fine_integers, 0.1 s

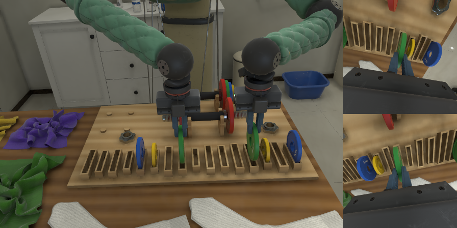R 852 238 130, 0 0 -100, -27 96 1, 11. L 796 431 131, 0 0 -100, -28 96 0, 11. Camera 1484 443 613, -79 -29 -54, -30 95 -7
85234,23779,13047,4351,-31086,-77,1116,79636,43057,13089,4404,-31063,-25,1116

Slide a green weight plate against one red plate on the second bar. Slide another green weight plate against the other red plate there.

85138,23713,15867,4362,-31109,-104,0,79519,42978,15804,4395,-31088,-11,36
